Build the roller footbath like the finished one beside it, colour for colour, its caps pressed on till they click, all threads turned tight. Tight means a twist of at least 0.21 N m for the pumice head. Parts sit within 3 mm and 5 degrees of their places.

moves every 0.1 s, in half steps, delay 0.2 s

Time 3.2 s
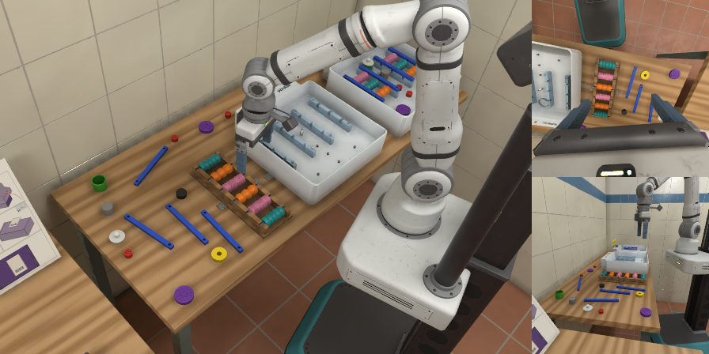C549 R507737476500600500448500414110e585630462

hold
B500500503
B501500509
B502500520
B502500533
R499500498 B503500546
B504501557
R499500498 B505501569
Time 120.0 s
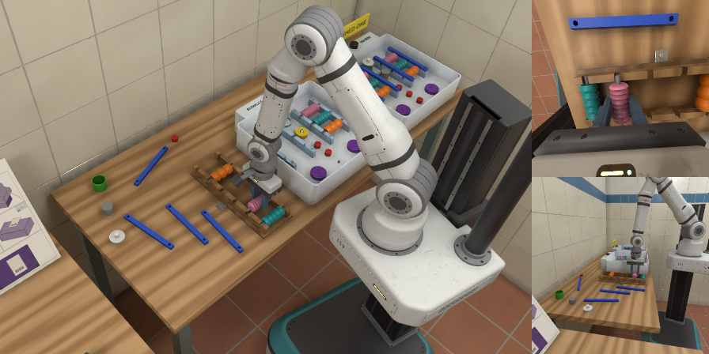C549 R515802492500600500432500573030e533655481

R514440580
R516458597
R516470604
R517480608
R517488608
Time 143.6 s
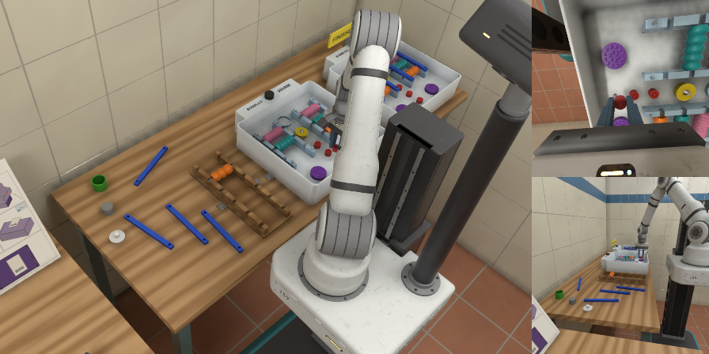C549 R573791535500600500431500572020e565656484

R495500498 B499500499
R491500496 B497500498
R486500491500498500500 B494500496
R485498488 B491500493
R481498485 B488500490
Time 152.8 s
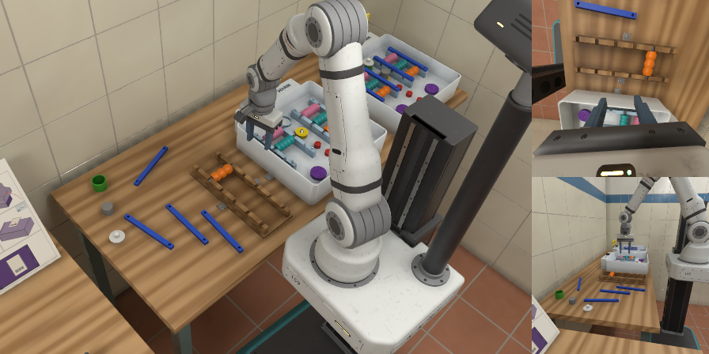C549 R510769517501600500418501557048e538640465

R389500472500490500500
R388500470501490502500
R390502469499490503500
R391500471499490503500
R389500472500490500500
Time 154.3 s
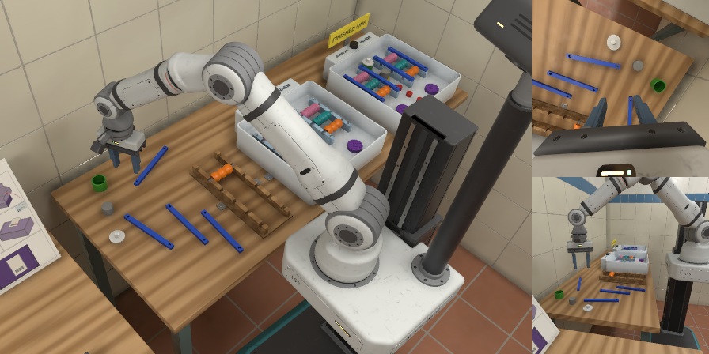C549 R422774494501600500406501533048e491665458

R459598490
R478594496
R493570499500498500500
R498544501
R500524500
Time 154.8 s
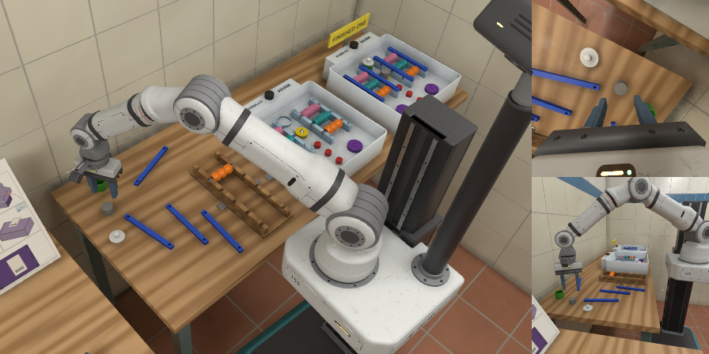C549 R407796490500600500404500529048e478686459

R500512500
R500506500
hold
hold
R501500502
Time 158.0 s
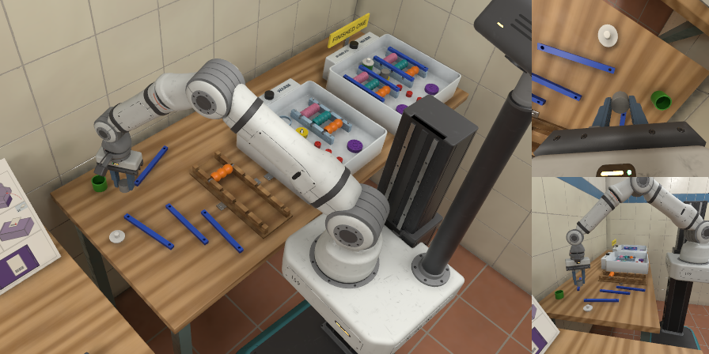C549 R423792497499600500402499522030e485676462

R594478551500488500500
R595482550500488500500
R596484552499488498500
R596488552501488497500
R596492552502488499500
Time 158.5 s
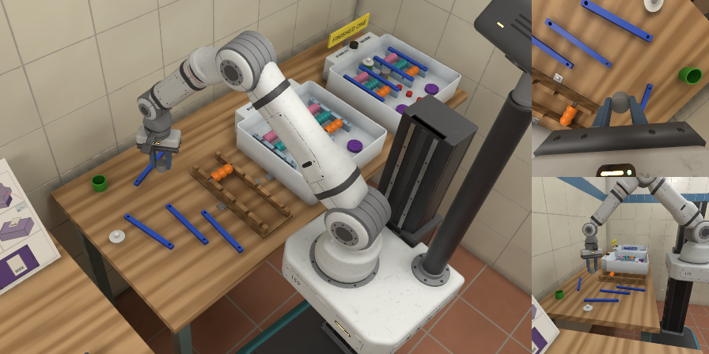C549 R448786510499600500401499511030e499664469

R595492550500488500500
R595492550500488500500
R596494552500488500500
R596496552499488498500
R596498552501486497500
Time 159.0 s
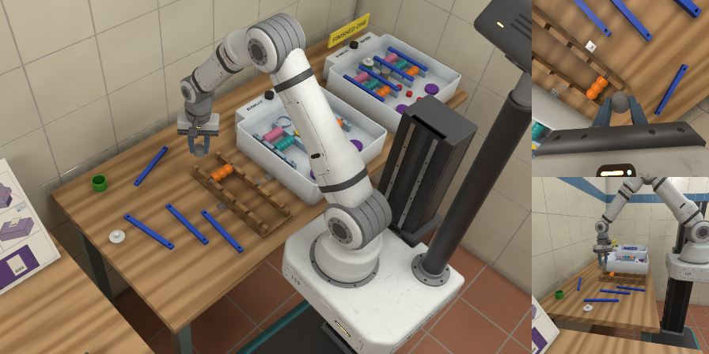C549 R473784524499600500400499500030e513657476

R596500552502486499500
R596500552500488500500
R598500551500488500500
R596500552502488499500
R595498550502488499500
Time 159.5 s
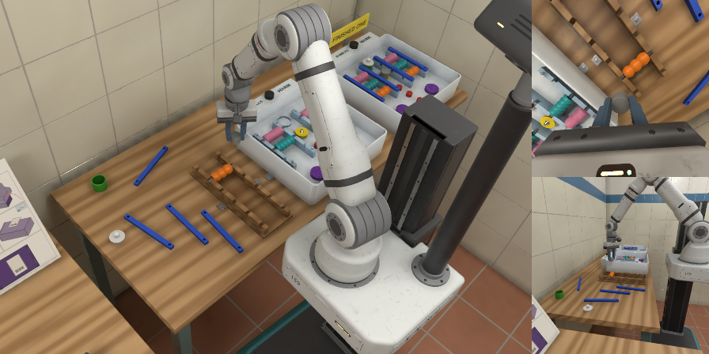C549 R499783537499600499401499488030e527655483

R595498550499488498500
R596500552499488498500
R596502552500488500500
R595502550502488499500
R595508550502488499500
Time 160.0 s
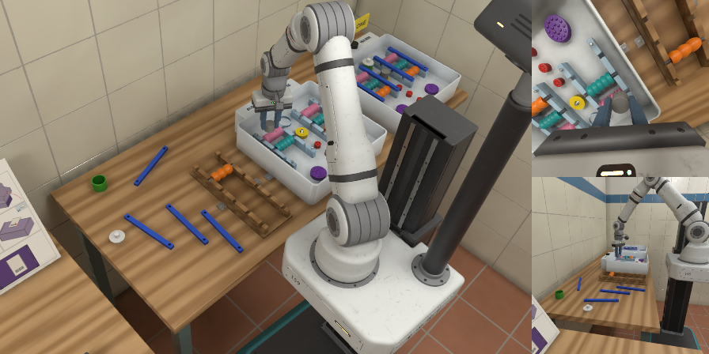C549 R525783551500600499403500476030e541656490

R591516550500488500500
R577534541500490500500
R559546531502492499500
R531544516
R510532506
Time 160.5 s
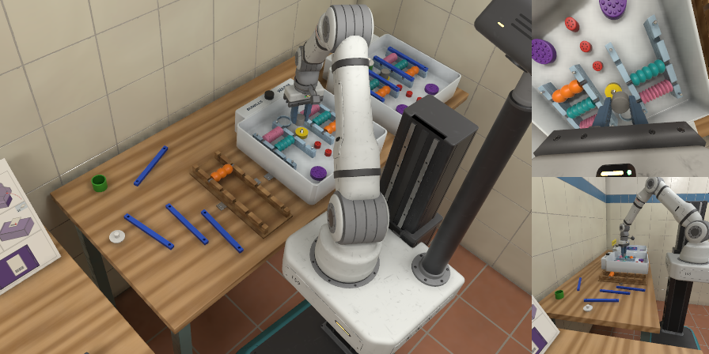C549 R548789563499600499406499466030e553662498

R500518500
R497510499
hold
R499502498
hold
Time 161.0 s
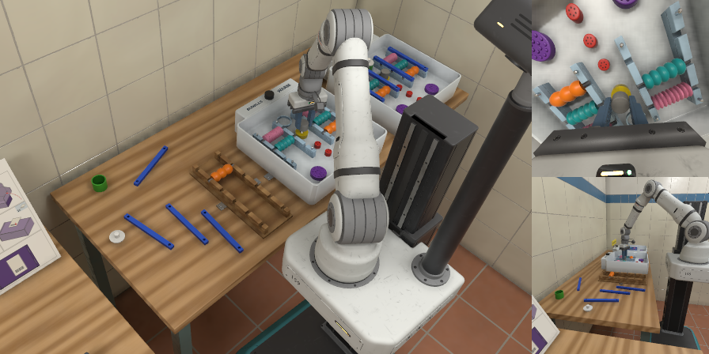C549 R551795564500600500406500465030e555667503

hold
R497504499
R497508499
R497512499
R498512501
R500510500
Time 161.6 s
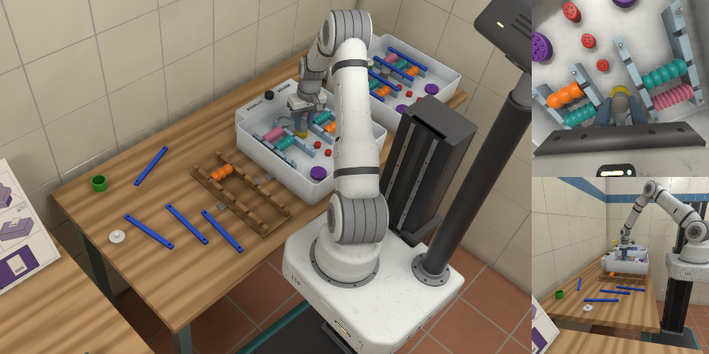C549 R550796564500600500406500465030e555667503

R500510500
hold
hold
R500508500500544500500
R500508500500588500500
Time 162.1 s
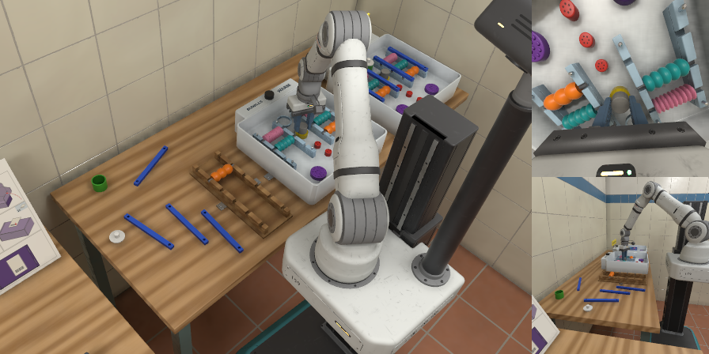C549 R550798564500600500406500465030e555669504

R500508500500608500500
R500508500500610500500
R500508500500610500500
R500508500498610501500
R500508500497610499500
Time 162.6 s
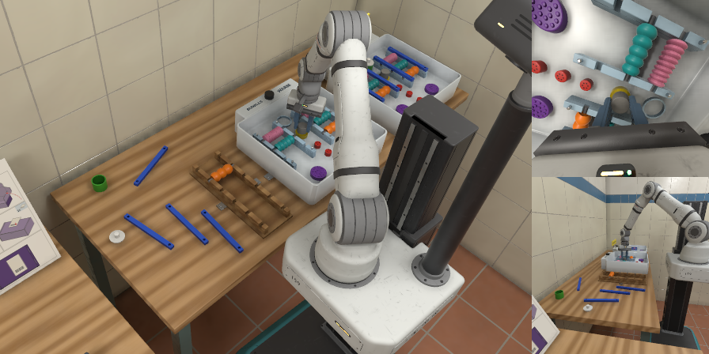C549 R550798564500600500410500543030e555669504

R500508500499610498500
R500508500499610498500
R500508500500612500500
R500508500500612500500
R500508500500610500500
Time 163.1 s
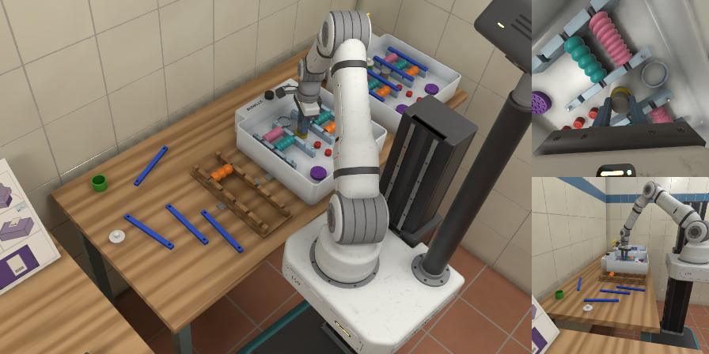C549 R550798564500600500487500599030e555669504

R500508500500610500500
R500508500499610498500
R500508500499610498500
R500508500500604500500
R500506500500568500500
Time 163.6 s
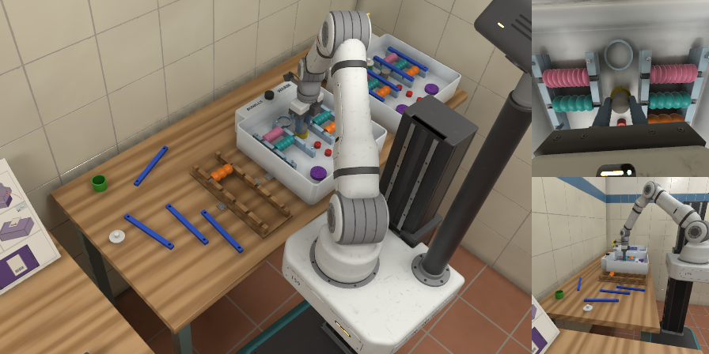C549 R550798564500600500576500565030e555669504

hold
hold
hold
R500500500
hold
hold
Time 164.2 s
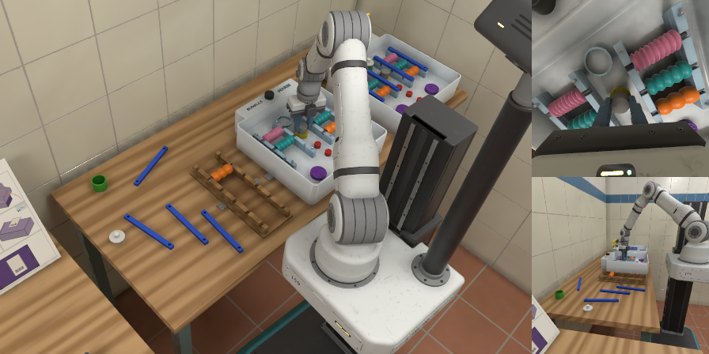C549 R550798564500600500595500531030e555669504

hold
R500500500500500500511
hold
hold
hold
R500500500500484500500
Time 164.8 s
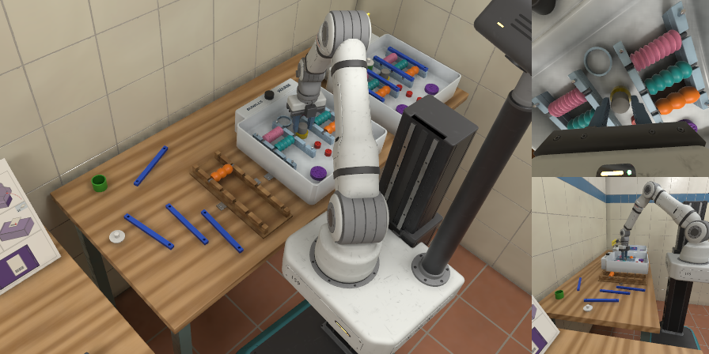C549 R550798564500600500595500531041e555669504

R500504500500442500500
R500506500500404500500
R499504498500388500500
R499500498500386500500
R500500500500386500500
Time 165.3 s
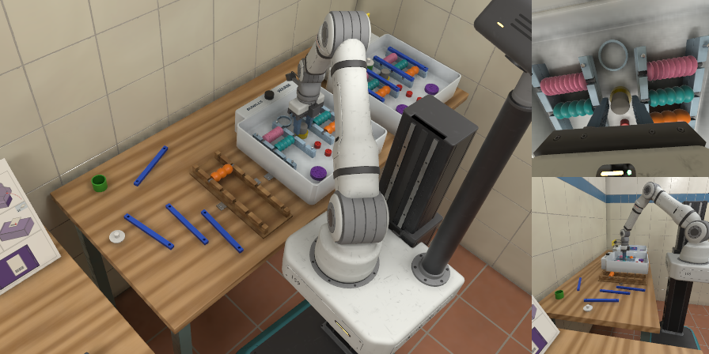C549 R550799564500600500570500571041e555669504

R500500500498386501500
R500500500498386501500
R500500500501388502500
R500500500501388502500
R500500500500386500500
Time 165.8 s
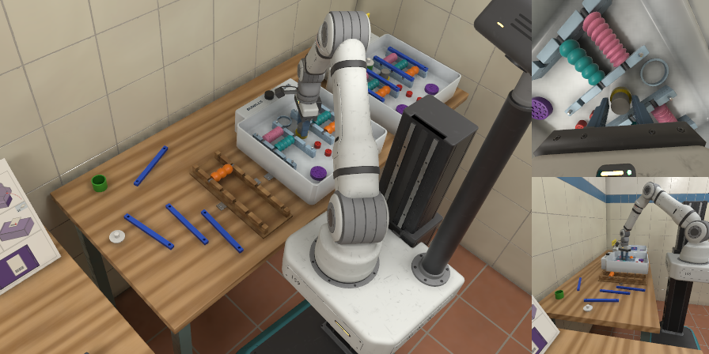C549 R550799564500600500473500596041e555669504

R500500500500386500500
R499500498500386500500
R500498500500386500500
R498498501500386500500
R500500500500386500500
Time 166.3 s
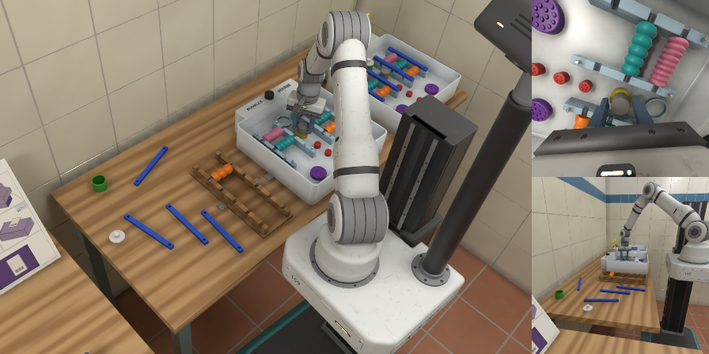C549 R550799564500600500403500526041e555669504

R500500500500386500500
R500500500500386500500
R500500500500386500500
R499500498500388500500
R499500498500388500500
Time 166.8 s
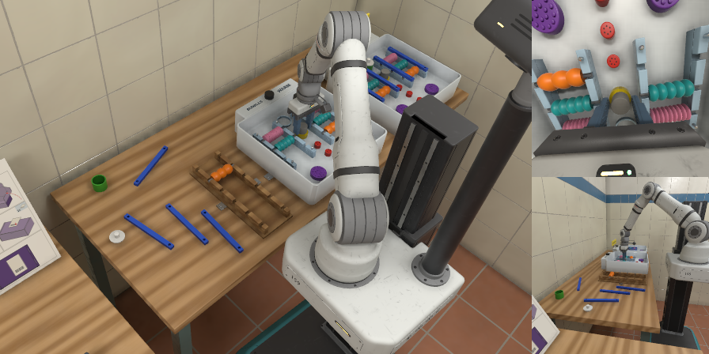C549 R550799564500600500429500430041e555669504

R500500500500386500500
R500500500500386500500
R500500500498386501500
R500498500500386500500
R500500500501386502500
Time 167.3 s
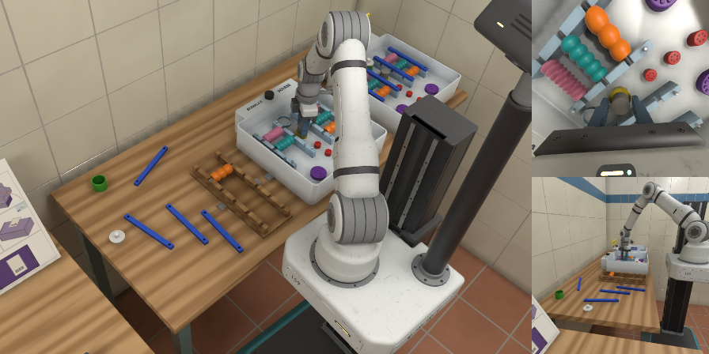C549 R550799564500600500524500403041e555669504

R500500500501386502500
R500500500500386500500
R500498500500404500500
R500498500500446500500
R500500500
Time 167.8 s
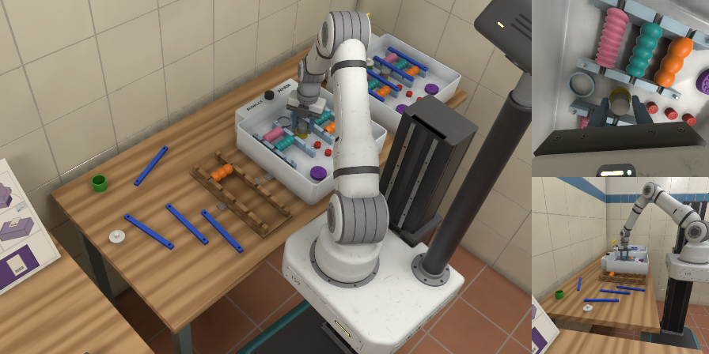C549 R550799564500600500596500471041e555669504

hold
R499500498500502500460
hold
R500500500500500500500
hold
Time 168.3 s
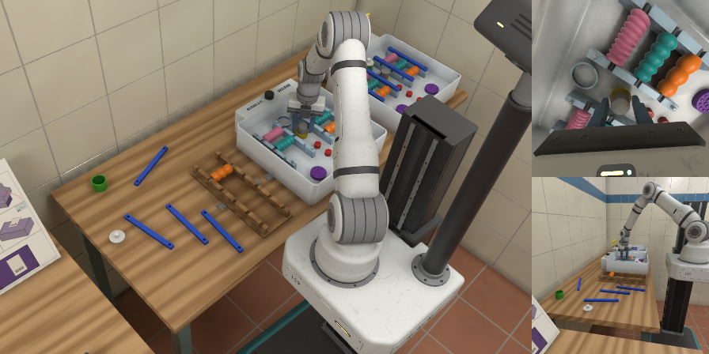C549 R550799564500600500599500485041e555669504

hold
hold
R500500500500518500500
R500500500500560500500
R500500500500596500500
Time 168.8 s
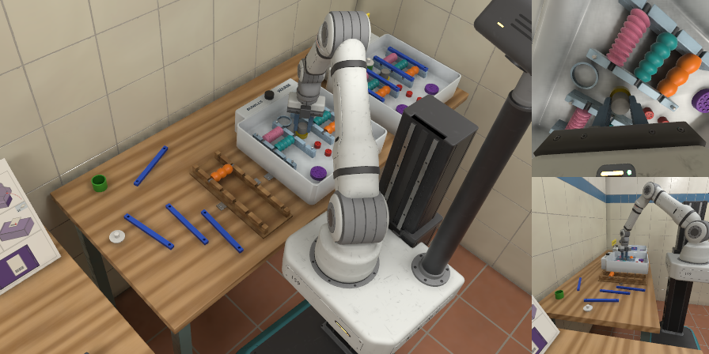C549 R550799564500600500599500484031e555669504

R500500500500610500500
R500500500500614500500
R500500500499614498500
R500500500499614498500
R500500500500614500500
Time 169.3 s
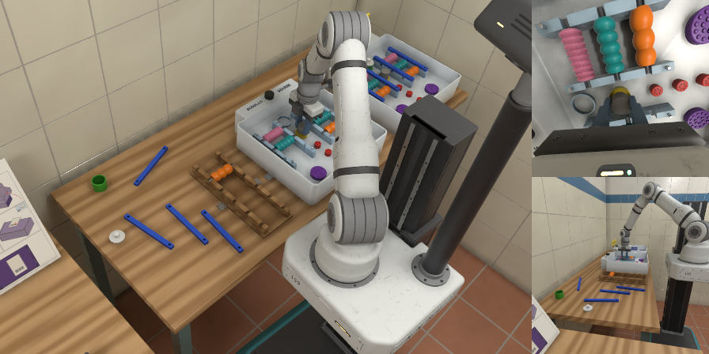C549 R550799564500600500549500413031e555669504

R500500500500614500500
R500500500499614498500
R500500500499614498500
R500500500500614500500
R500500500500614500500
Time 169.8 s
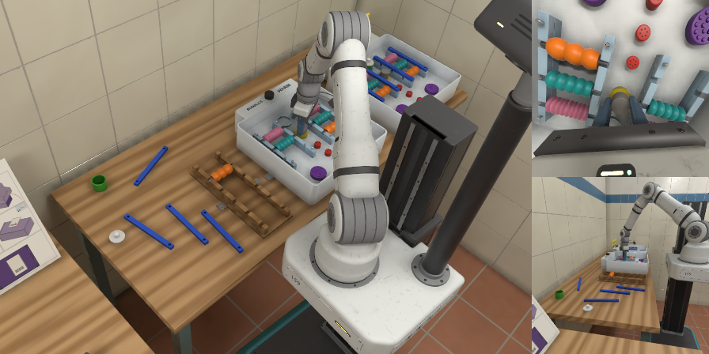C549 R550799564500600500450500414031e555669504

R500500500500614500500
R499500498500614500500
R499500498500614500500
R499500498500614500500
R499500498500614500500
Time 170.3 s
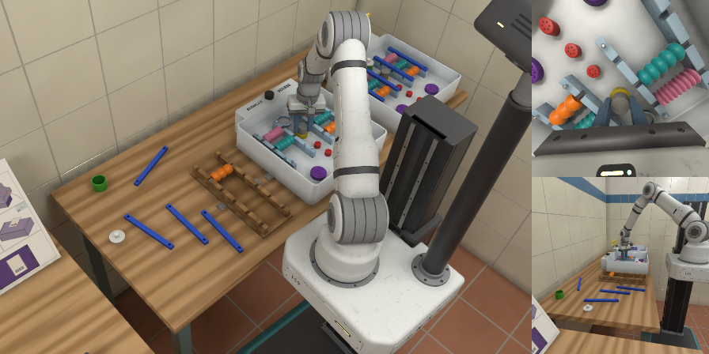C549 R550799564500600500400500500031e555669504

R499500498500614500500
R499500498498614501500
R499500498497614499500
R499500498499614498500
R499500498499614498500
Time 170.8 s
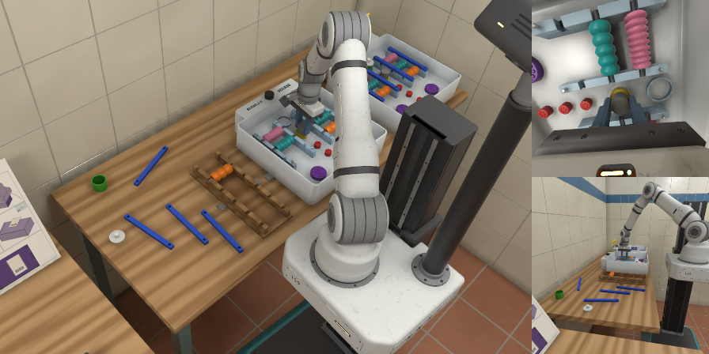C549 R550799564500600500449500586031e555669504

R499500498500614500500
R499500498500614500500
R498500501498614501500
R498500501498614501500
R498500501500614500500
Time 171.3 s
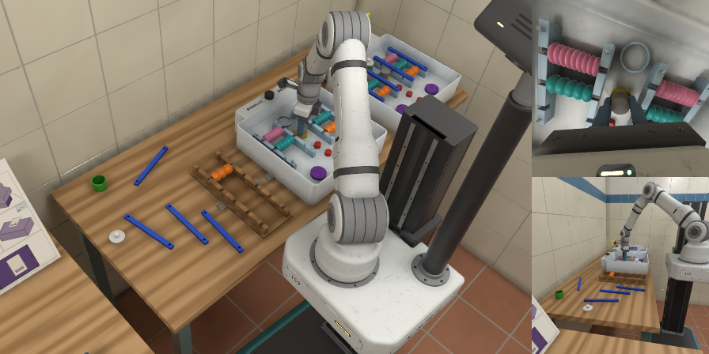C549 R550799564500600500549500587031e555669504

R498500501500596500500
R500500500500554500500
hold
hold
R500500500500500500510
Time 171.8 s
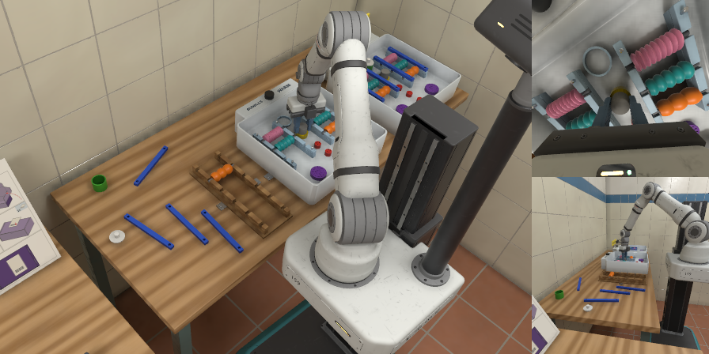C549 R550799564500600500595500530031e555669505

hold
hold
hold
R500498500500496500500
R500500500500462500500
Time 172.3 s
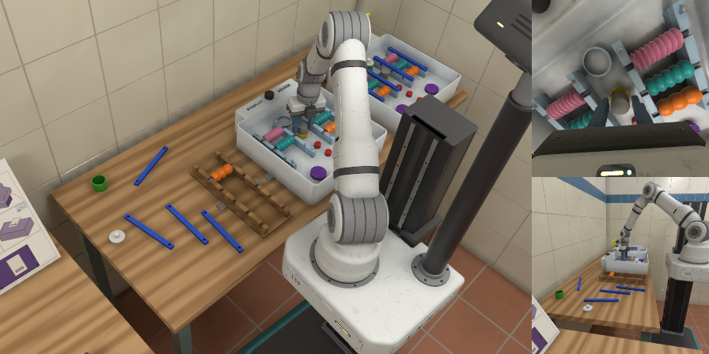C549 R550799564500600500595500530041e555669505

R500500500500420500500
R500500500500394500500
R498498501500386500500
R497498499500386500500
R499500498500386500500
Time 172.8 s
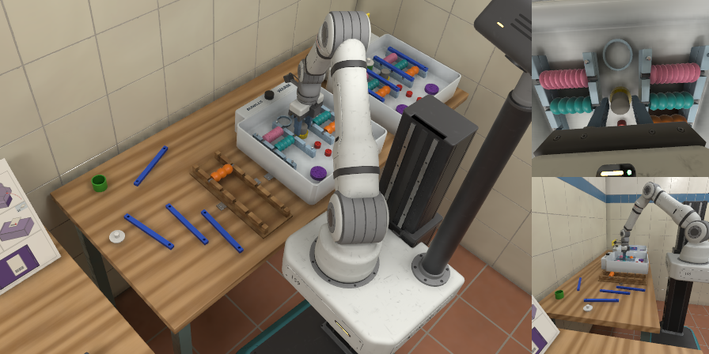C549 R550799564500600500562500578041e555669505

R500500500500386500500
R500500500498386501500
R500500500498386501500
R500500500501386502500
R500500500501386502500
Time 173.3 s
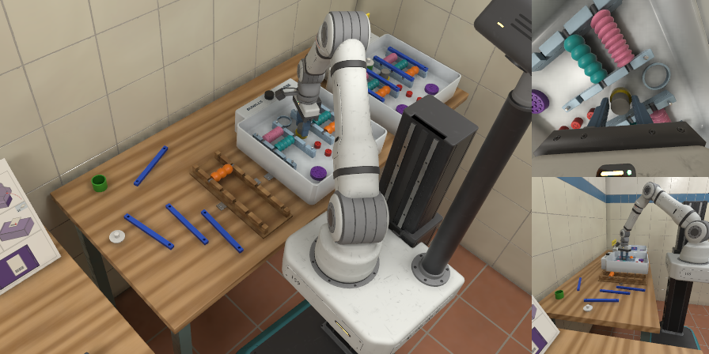C549 R550799564500600500464500593041e554669505

R500500500500386500500
R500500500500386500500
R500500500500388500500
R500498500500388500500
R500498500500386500500
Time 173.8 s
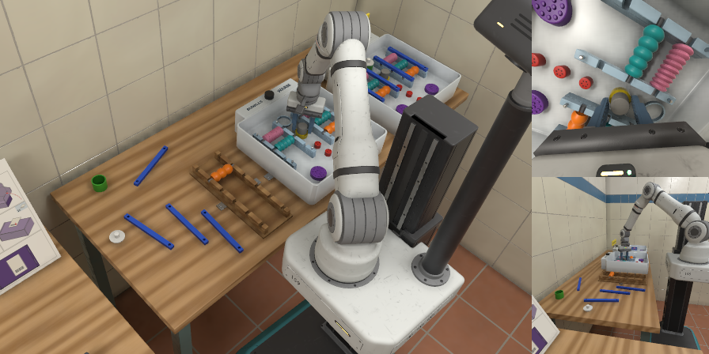C549 R550799564500600500401500516041e555670505

R500500500501386502500
R500500500501386502500
R500500500500386500500
R499500498500386500500
R499500498500386500500
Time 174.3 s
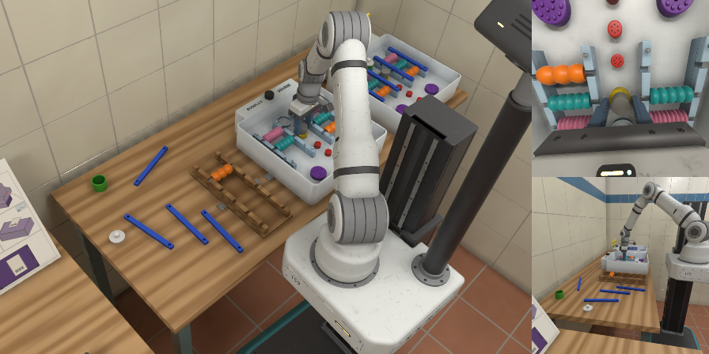C549 R550799564500600500436500423041e555669505

R500500500500386500500
R500498500500386500500
R500500500501386502500
R500500500501386502500
R500500500500386500500
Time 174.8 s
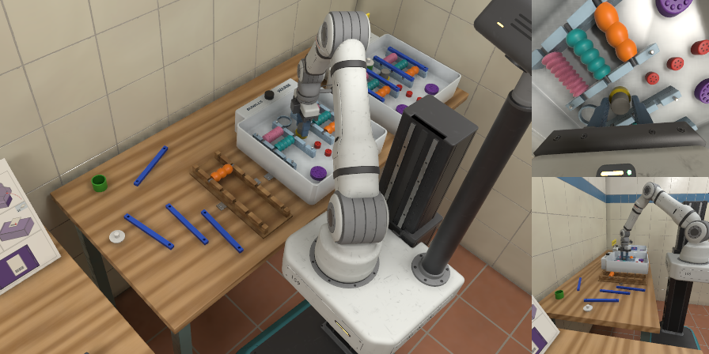C549 R550799564500600500534499406041e555670505

R500500500500386500500
R500500500501390502500
R500498500501424502500
R500498500500468500500
hold
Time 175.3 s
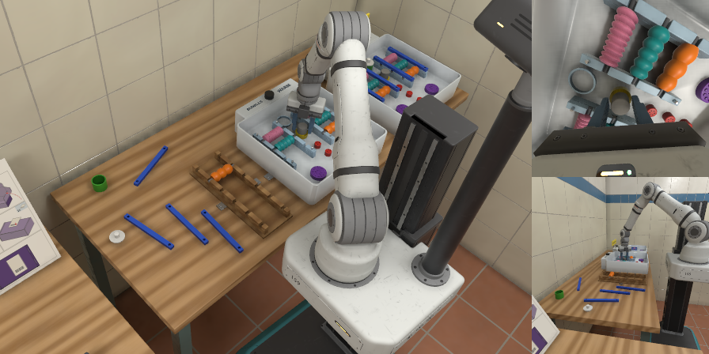C549 R550799564500600500598500479041e555670505

R500500500500500500460
hold
hold
hold
hold
